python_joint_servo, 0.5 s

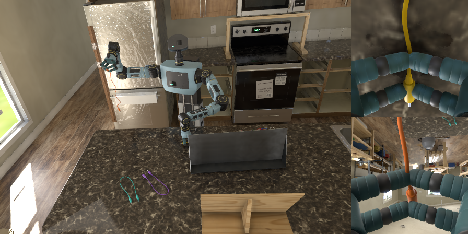R joints 79 68 -17 104 -96 99 103, 481 -365 484, 79 22 -58, -26 96 0, 0, tips 19 -4 108, 19 5 108, -19 4 105, -19 -6 105. L joints 60 45 -70 91 69 -90 -105, 502 233 -1, -1 3 -100, 84 54 0, 0, tips 19 4 107, 19 -6 107, -19 -10 107, -19 10 107. Torso joints 763. Base. Camera 1768 863 1146, -74 -41 -54, -43 90 -8
right.servo_j([1.382, 1.187, -0.300, 1.812, -1.667, 1.732, 1.800])
right.gripper.move(0.000)
right.move_thumb(0.019, -0.004, 0.108)
right.move_index(0.019, 0.005, 0.108)
right.move_middle(-0.019, 0.004, 0.105)
right.move_ring(-0.019, -0.006, 0.105)
left.servo_j([1.052, 0.791, -1.222, 1.585, 1.201, -1.568, -1.835])
left.gripper.move(0.000)
left.move_thumb(0.019, 0.004, 0.107)
left.move_index(0.019, -0.006, 0.107)
left.move_middle(-0.019, -0.010, 0.107)
left.move_ring(-0.019, 0.010, 0.107)
torso.move(0.763)
base.move(0.000, 0.000, 0.000)

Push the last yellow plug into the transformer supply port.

right.servo_j([1.381, 1.188, -0.300, 1.814, -1.667, 1.731, 1.801])
right.gripper.move(0.001)
right.move_thumb(0.019, 0.008, 0.097)
right.move_index(0.019, -0.013, 0.090)
right.move_middle(-0.019, -0.009, 0.093)
right.move_ring(-0.019, 0.008, 0.093)
left.servo_j([1.166, 1.032, -1.140, 1.699, 1.299, -1.750, -1.638])
left.move_thumb(0.019, -0.008, 0.096)
left.move_index(0.019, 0.012, 0.090)
left.move_middle(-0.019, 0.008, 0.091)
left.move_ring(-0.019, -0.007, 0.092)
